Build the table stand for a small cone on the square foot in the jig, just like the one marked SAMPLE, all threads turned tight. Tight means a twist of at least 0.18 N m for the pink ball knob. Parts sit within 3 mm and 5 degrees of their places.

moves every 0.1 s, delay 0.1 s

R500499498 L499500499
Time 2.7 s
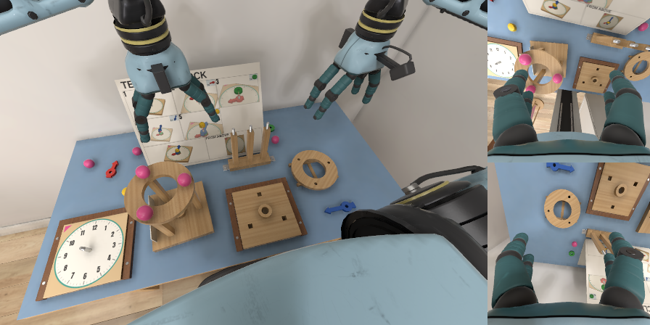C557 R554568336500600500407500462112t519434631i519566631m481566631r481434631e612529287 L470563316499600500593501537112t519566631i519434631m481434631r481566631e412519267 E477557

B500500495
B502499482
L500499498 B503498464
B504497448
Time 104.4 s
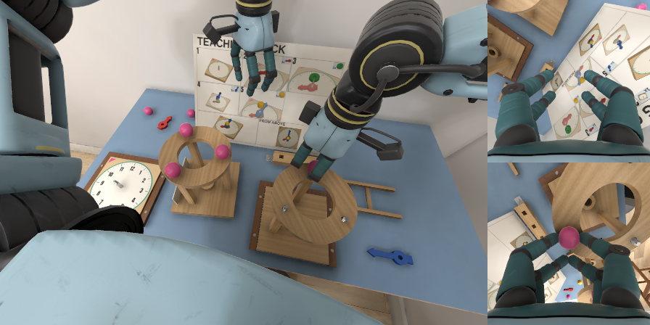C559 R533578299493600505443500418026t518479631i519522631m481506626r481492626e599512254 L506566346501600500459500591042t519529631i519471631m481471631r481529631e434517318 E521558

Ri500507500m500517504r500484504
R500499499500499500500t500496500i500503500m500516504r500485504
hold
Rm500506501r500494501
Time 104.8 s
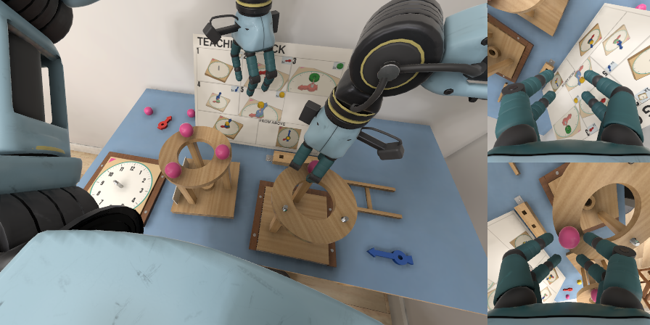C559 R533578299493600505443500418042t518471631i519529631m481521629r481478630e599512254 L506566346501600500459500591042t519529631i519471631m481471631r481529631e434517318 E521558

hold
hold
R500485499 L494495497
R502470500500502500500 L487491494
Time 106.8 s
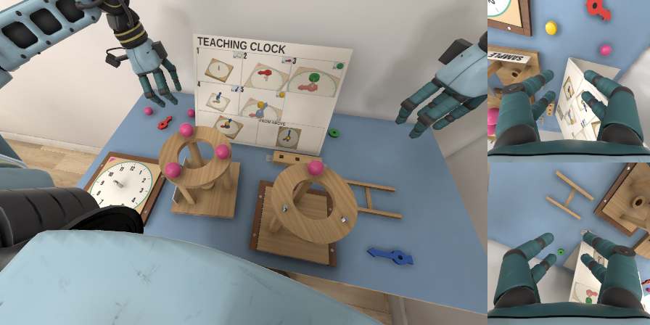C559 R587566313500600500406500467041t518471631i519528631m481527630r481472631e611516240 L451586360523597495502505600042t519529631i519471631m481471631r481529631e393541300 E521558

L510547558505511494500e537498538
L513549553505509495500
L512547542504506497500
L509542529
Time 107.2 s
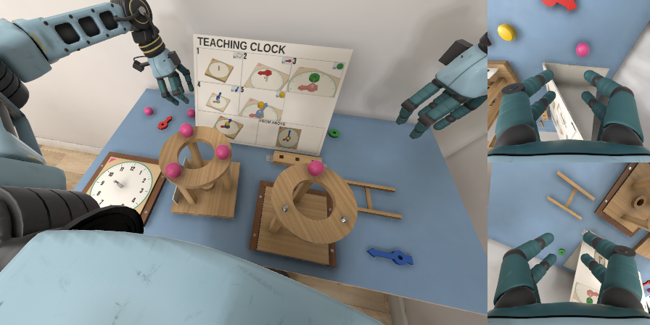C559 R587566313500600501406500467041t518471631i519528631m481527630r481472631e611516240 L454600377528596494514502599042t519529631i519471631m481471631r481529631e403540311 E521558

L506529516
hold
hold
hold
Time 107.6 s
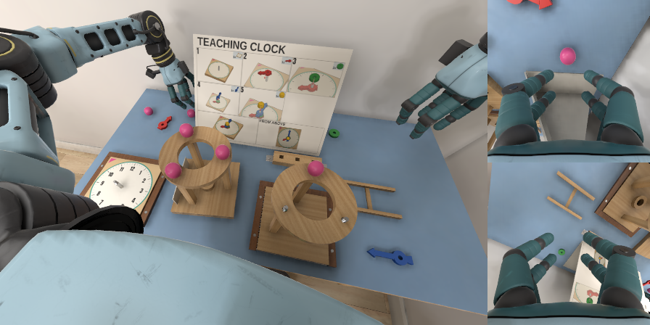C559 R587566313500600501406500467041t518471631i519528631m481527630r481472631e611516240 L456609383529596495516501599042t519529631i519471631m481471631r481529631e410543316 E521558

L500500499501500500500
hold
L500501499i500501500
L501510499t500495499i500508499m500507499r500493499
L501521498t500497500i500503500m500503500r500497500
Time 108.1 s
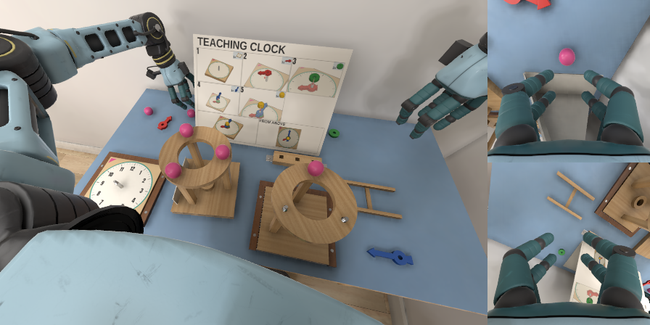C559 R587566313500600501406500467041t518471631i519528631m481527630r481472631e611516240 L456610383529596496516500599040t519528631i519472631m481472631r481528631e410543316 E521558

L502527498t500494499i500510498m500510498r500491498
L501528497t500500501i500499500m500499500r500501500
L501526498t500501500
L500524498m500496501r500503501
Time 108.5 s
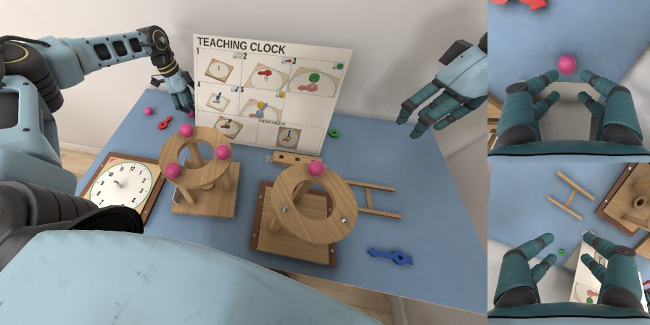C559 R587566313500600501406500467041t518471631i519528631m481527630r481472631e611516240 L457618383529596495516500599031t519525631i519477630m481477630r481523630e411545317 E521558

L500517499t500501500r500502501
L500510499
hold
hold
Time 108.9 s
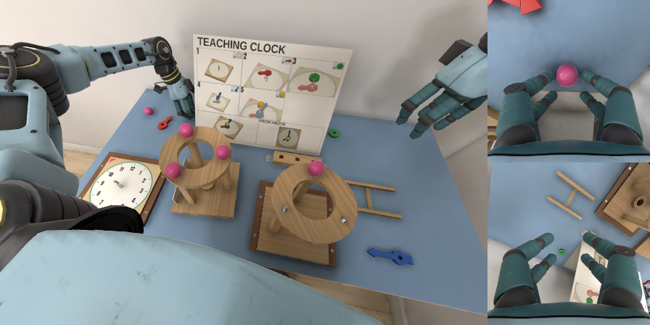C559 R587566313500600501406500467041t518471631i519528631m481527630r481472631e611516240 L457623383529596495516500599035t519526631i519475631m481474631r481526631e412548317 E521558

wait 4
L501499499
hold
hold
L501498498t500488500i500511500m500512500r500488500
hold
Lt500488500i500512500m500512500r500488500
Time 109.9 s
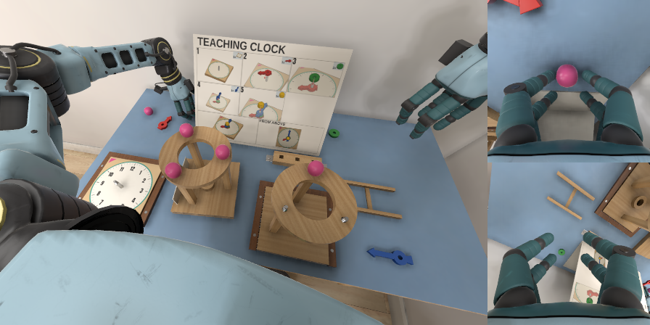C559 R587566313500600501406500467041t518471631i519528631m481527630r481472631e611516240 L457623383529596496516500599032t519524631i519476631m481475631r481525631e412548317 E521558

Lt500499499i500504499m500501499r500499499
Lt500497497i500509496m500503497r500497497
Lt500495496i500512494m500504496r500495496
Li500511495m500505497
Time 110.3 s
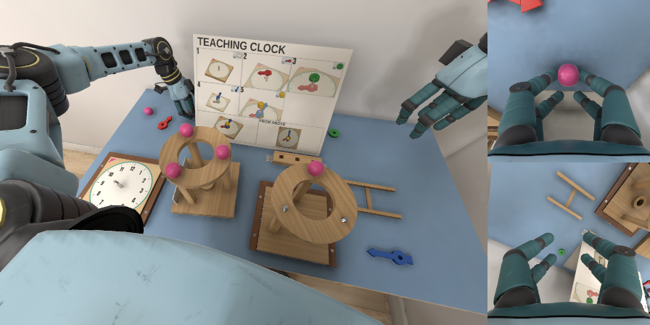C559 R587566313500600501406500467041t518471631i519528631m481527630r481472631e611516240 L457623383529596496516500599024t519520631i519480631m481485630r481515630e412548317 E521558

Lt500490497i500513496m500507498r500493498
Lt500490498
hold
L500497499t500489497i500518494m500505498r500495498
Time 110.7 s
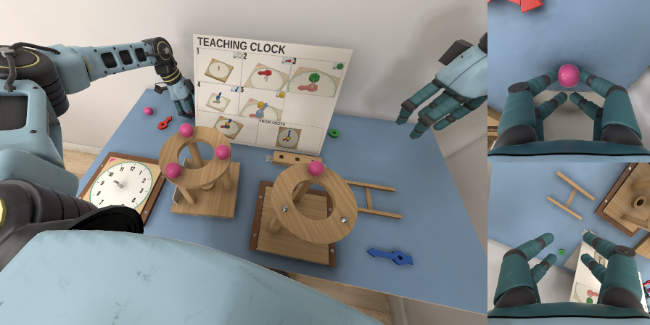C559 R587566313500600501406500467041t518471631i519528631m481527630r481472631e611516240 L457623382529596496516500599023t519519630i519479631m481492627r481508627e412548317 E521558

L500485498t500482493i500530487m500515493r500485493
L499469497t500474487i500540477m500524484r500476484
L497451491m500523485
L494439483m500523485r500477485e480479484
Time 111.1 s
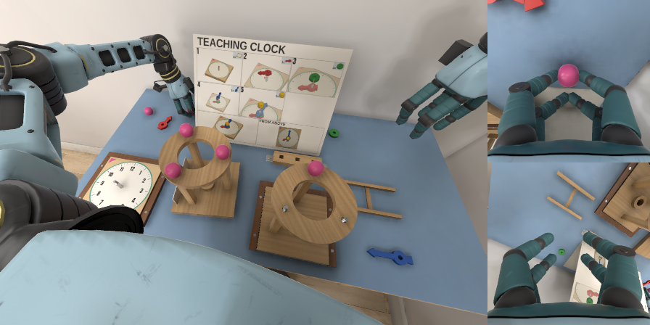C559 R587566313500600501406500467041t518471631i519528631m481527630r481472631e611516240 L457620382529596496516500599022t519518631i519480631m481495626r481505626e411546317 E521558

L491434472t500474488
L489434463
L489438454
L489442448499500500500
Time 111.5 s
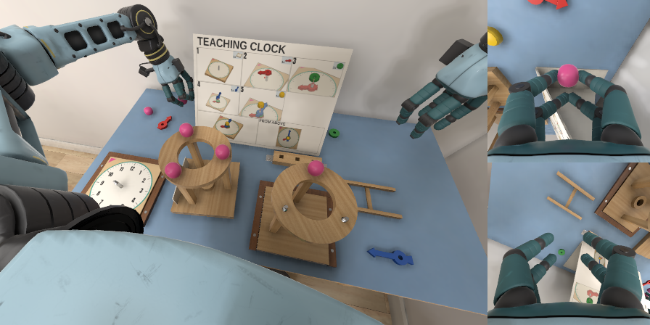C559 R587566313500600500406500467041t518471631i519528631m481527630r481472631e611516240 L454601376529596497515499599021t519518630i519480631m481495626r481505626e403541310 E521558

L491447443
L494450439
L498453436499499500500
L503455434
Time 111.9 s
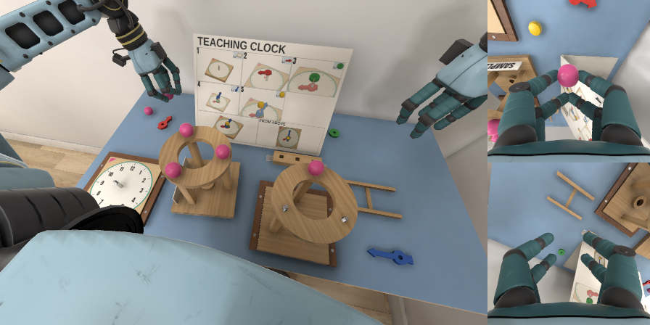C559 R587566313500600500406500467041t518471631i519528631m481527630r481472631e611516240 L451584360529596497515498599021t519518630i519480631m481495626r481505626e392542299 E521558

L508458433
L513461432498500500500
L520464432498500500500
L526467433498499500500
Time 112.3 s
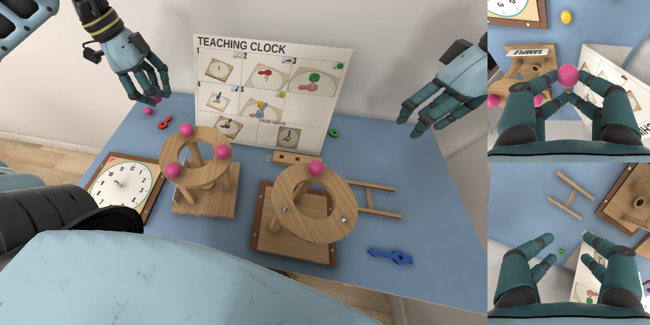C558 R587566313500600500406500467041t518471631i519528631m481527630r481472631e611516241 L453571341529596498514498599021t519518630i519480631m481495626r481505626e387545291 E521558

L533469435
L538471437498499500500
L544474439
L549476442e515467520
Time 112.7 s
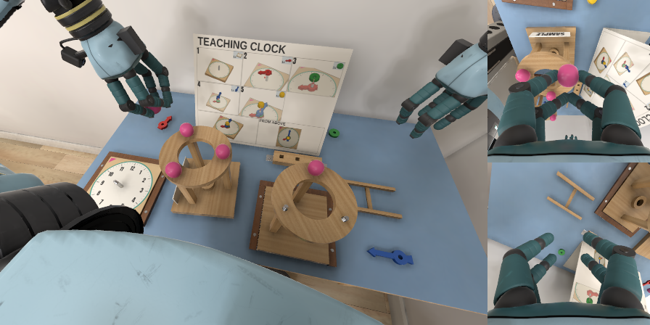C558 R587566313500600500406500467041t518471631i519528631m481527630r481472631e611516241 L461561321529596499512498599021t519518630i519480631m481495626r481505626e386544290 E521558

L554479446498500499500e523457523
L558481449498499499500e529449524
L562483453t500475488i500540476e537444525
L565486455e545441523
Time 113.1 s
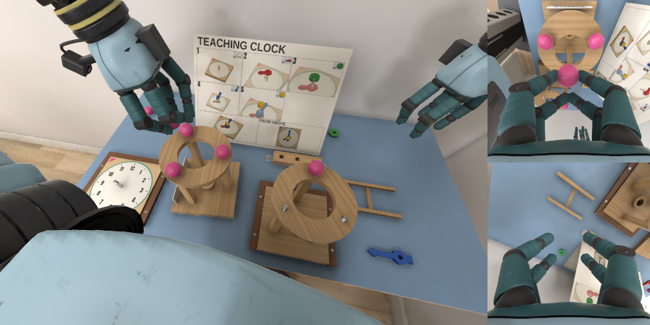C558 R587566313500600500406500467041t518471631i519528631m481527630r481472631e611516241 L479554303529596498511498599021t519518630i519480631m481495626r481505626e395528298 E521558

L567488458498499499500
L569490461
L571492464499499499500
L573494466499499498500
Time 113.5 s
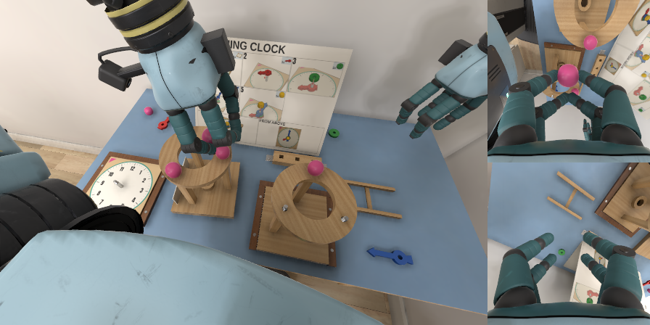C558 R587566313500600500406500467041t518471631i519528631m481527630r481472631e611516241 L496550292528596498510499600021t519518630i519480631m481495626r481505626e407514303 E521558

L574496468499499498500
L574499470499499498500e575465498
L574503472e576471493
L574507473499499498500
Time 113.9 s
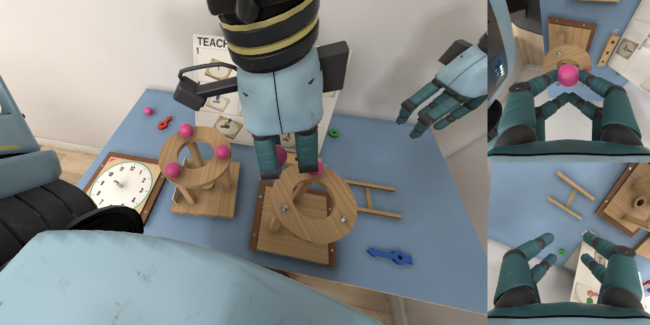C558 R587566313500600501406500467041t518471631i519528631m481527630r481472631e611516241 L518549283528596498508499600021t519518630i519480631m481495626r481505626e429501305 E521558

L573514474
L570522476500499498500
L558534480
L544545484500499498500
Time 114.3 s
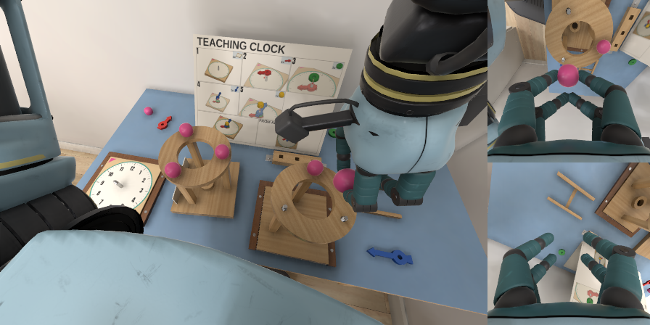C558 R587566313500600501406500467041t518471631i519528631m481527630r481472631e611516241 L540552275528596498507500600021t519518630i519480631m481495626r481505626e453495301 E521558

L527548490
L513545494
L504532497
hold
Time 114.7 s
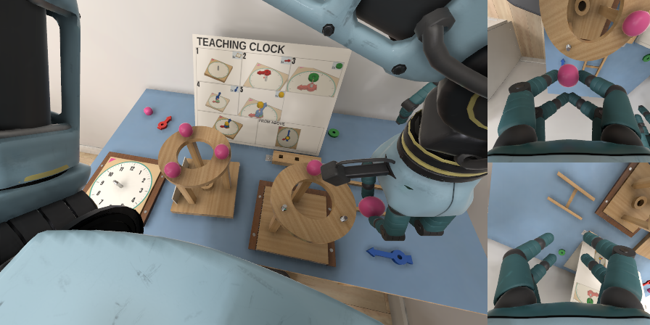C558 R587566313500600501406500467041t518471631i519528631m481527630r481472631e611516241 L551567271529596499506499600021t519518630i519480631m481495626r481505626e467497299 E521558

hold
hold
hold
hold
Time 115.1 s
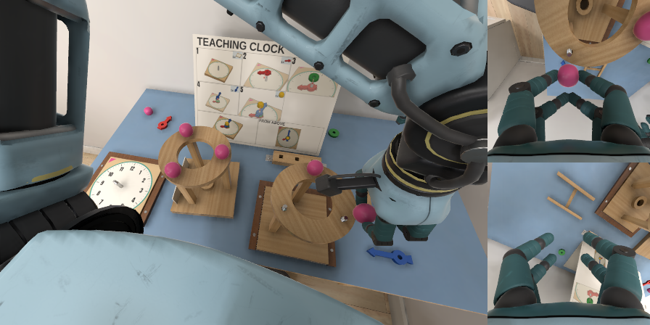C558 R587566313500600501406500467041t518471631i519528631m481527630r481472631e611516241 L552570271529596499506499600021t519518630i519480631m481495626r481505626e467497299 E521558

hold
hold
hold
L498500500
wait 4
L497501500500497500500
L496503500500494500500t500475489i500540475
L495504501500492500500
L494504501500491500500
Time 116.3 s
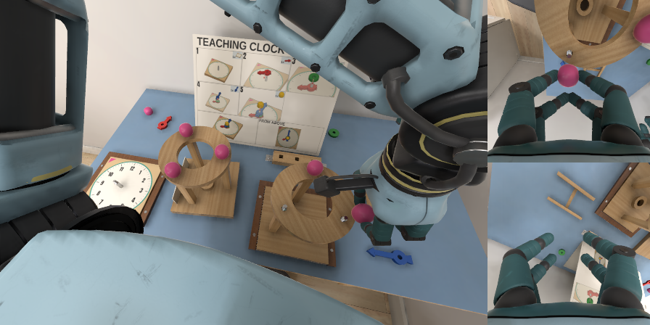C558 R587566313500600501406500467041t518471631i519528631m481527630r481472631e611516241 L551571271529596499503500600021t519518630i519480631m481495626r481505626e467496299 E521558

L494504501500491500500
L494504501500490500500
L494505501500490500500
L494505501500490500500
